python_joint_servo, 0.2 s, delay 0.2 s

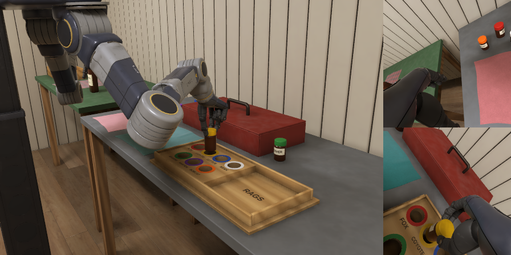R joints 75 56 -98 114 46 -62 16, 444 -198 109, -1 0 -100, 91 42 -1, 29, tips 16 26 124, 24 70 125, 6 71 125, -10 42 56, -22 42 51. L joints 61 36 7 102 22 -108 -32, 333 558 208, 0 0 -100, -92 -39 0, 96, tips 15 12 123, 21 -106 124, 4 -106 125, -13 -107 122, -28 -104 102. Torso joints 615. Base. Camera -177 -1068 474, 51 80 -32, 84 -55 -4
right.servo_j([1.313, 0.971, -1.705, 1.983, 0.803, -1.076, 0.275])
right.gripper.move(0.029)
right.move_thumb(0.016, 0.026, 0.124)
right.move_index(0.024, 0.070, 0.125)
right.move_middle(0.006, 0.071, 0.125)
right.move_ring(-0.010, 0.042, 0.056)
right.move_little(-0.022, 0.042, 0.051)
left.servo_j([1.065, 0.629, 0.117, 1.774, 0.392, -1.887, -0.556])
left.gripper.move(0.096)
left.move_thumb(0.015, 0.012, 0.123)
left.move_index(0.021, -0.106, 0.124)
left.move_middle(0.004, -0.106, 0.125)
left.move_ring(-0.013, -0.107, 0.122)
left.move_little(-0.028, -0.104, 0.102)
torso.move(0.615)
base.move(0.000, 0.000, 0.000)

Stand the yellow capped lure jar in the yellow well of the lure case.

right.servo_j([1.327, 0.952, -1.732, 1.976, 0.779, -1.058, 0.271])
right.gripper.move(0.014)
right.move_thumb(0.017, 0.053, 0.114)
right.move_index(0.022, 0.055, 0.121)
right.move_middle(0.006, 0.055, 0.119)
right.move_ring(-0.011, 0.042, 0.057)
